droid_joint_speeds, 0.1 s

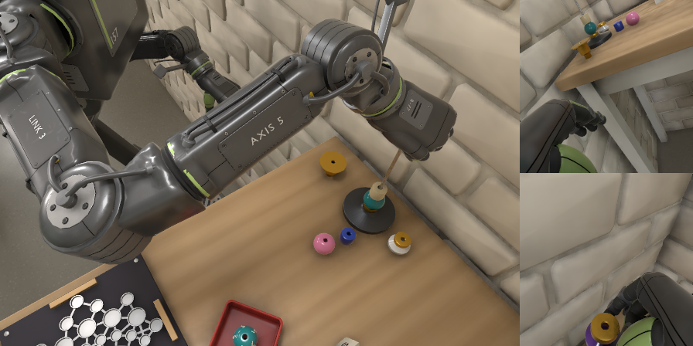R joints 90 51 -70 89 69 -69 71, 621 -237 1151, 17 45 -87, 93 -37 -1, 21, tips 15 22 125, 15 72 125, 7 44 65, -10 42 57, -22 41 52. L joints -25 3 -30 136 -1 -60 1, 289 -7 862, 16 -28 -95, -87 41 -27, 96, tips 15 12 123, 21 -106 124, 4 -106 125, -13 -107 122, -28 -104 102. Torso joints 456. Base. Camera 434 -613 1553, -6 56 -83, 99 11 1

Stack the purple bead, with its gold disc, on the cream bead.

[-0.08, 0.02, -0.01, 0.02, -0.05, 0.07, 0.02, 0.93, 0.000, 0.000, 0.000, 0.000, 0.000, 0.000, 0.000, 0.000, 0.000, 0.000, 0.000, 0.000, 0.000, 0.000, 0.000, 0.00, 0.00, 0.00, 0.00, 0.00, 0.00, 0.00, 0.00, 0.000, 0.000, 0.000, 0.000, 0.000, 0.000, 0.000, 0.000, 0.000, 0.000, 0.000, 0.000, 0.000, 0.000, 0.000, 0.000, 0.000, 0.000, 0.00]
